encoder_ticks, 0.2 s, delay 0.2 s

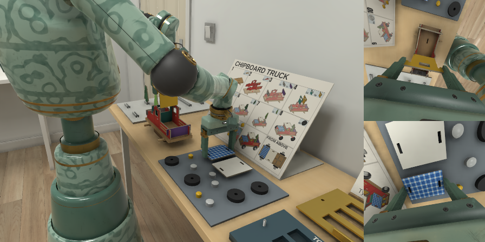R joints 42 29 -70 78 75 -88 -26, 425 -186 26, 0 0 -100, -99 -15 0, 91. L joints 61 15 -87 111 98 -118 -127, 312 6 191, 3 1 -100, -99 -17 -3, 91. Torso joints 465. Base. Camera 79 -873 450, 28 88 -39, 95 -31 0
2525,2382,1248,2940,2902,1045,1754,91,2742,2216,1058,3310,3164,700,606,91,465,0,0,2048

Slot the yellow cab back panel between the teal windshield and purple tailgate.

2523,2382,1248,2939,2899,1049,1752,81,2740,2212,1042,3320,3139,693,627,81,465,0,0,2048
